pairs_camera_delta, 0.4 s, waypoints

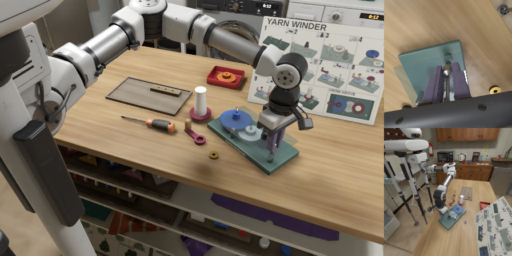R 220 44 819, 1 77 64, -80 40 -46, 15. Base. Camera 1470, -1 -77 -64

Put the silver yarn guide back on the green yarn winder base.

position x=+0 y=+8 z=+7 rotation rx=+0.1 ry=+0.0 rz=+0.0 grip=-6 | base forward=+0 left=+0 turn_left=+0.0
